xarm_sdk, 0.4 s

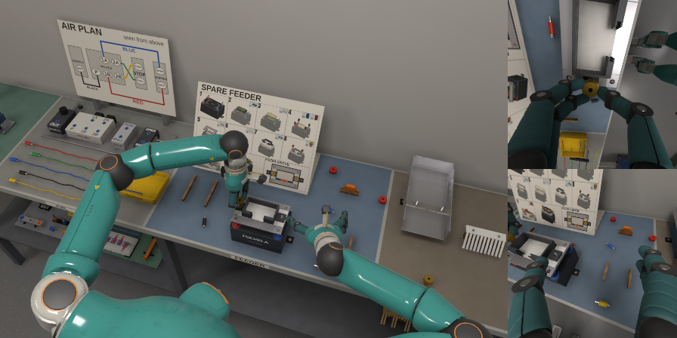R 488 -192 1042, 76 29 -57, 36 -93 0, 126, tips 0 -75 145, 12 74 147, -12 74 146. L 504 43 1009, -1 1 -100, -100 -6 1, 12, tips 0 15 145, 12 -18 147, -12 -11 145. Base. Camera -178 -278 2054, 59 23 -77, 33 -94 -3
right.set_servo_cartesian([488.5, -192.2, 1042.5, -179.8, -55.0, 20.8])
right.set_gripper_position(850)
right.move_thumb(0.0, -75.2, 145.3)
right.move_index(11.5, 74.3, 146.5)
right.move_middle(-11.5, 74.3, 146.2)
left.set_servo_cartesian([504.1, 43.2, 1009.1, 179.7, 0.7, -86.8])
left.set_gripper_position(83)
left.move_thumb(0.0, 14.9, 144.6)
left.move_index(11.5, -18.0, 146.5)
left.move_middle(-11.5, -11.0, 145.0)
base.move(0.0, 0.0, 0.0)

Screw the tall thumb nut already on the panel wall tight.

right.set_servo_cartesian([488.7, -212.8, 1035.0, -180.5, -51.5, 23.9])
right.set_gripper_position(767)
right.move_thumb(0.0, -63.4, 145.3)
right.move_index(11.5, 62.3, 146.6)
right.move_middle(-11.5, 61.3, 146.3)
left.set_servo_cartesian([503.6, 39.9, 1009.2, 179.5, 0.6, -87.0])
left.set_gripper_position(0)
left.move_thumb(0.0, 7.9, 142.6)
left.move_index(11.5, -11.0, 144.5)
left.move_middle(-11.5, -7.0, 144.0)
base.move(0.0, -0.1, 0.0)
